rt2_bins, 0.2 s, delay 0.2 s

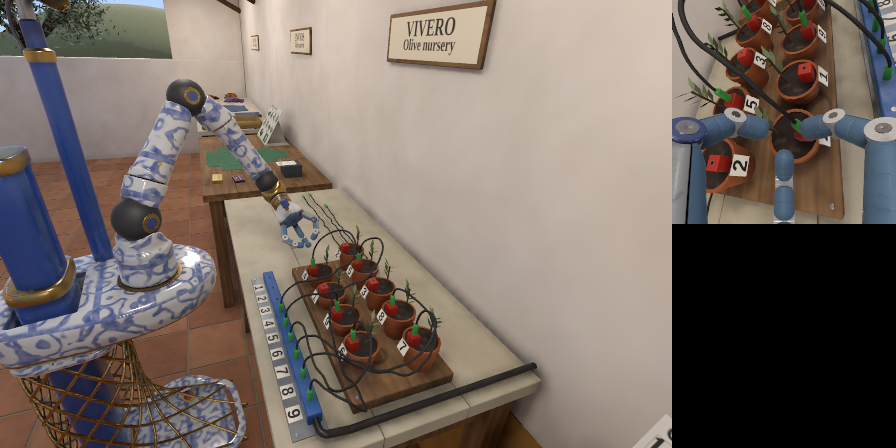R 489 -96 160, 24 -80 -55, -62 31 -72, 31, tips 0 -23 133, 20 13 133, -19 12 133. Base. Camera 143 -928 680, 41 79 -45, 89 -45 3

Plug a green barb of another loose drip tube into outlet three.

0 128 129 144 182 144 129 201 128 128 128 128 128 128 128 128 128 128 128 128
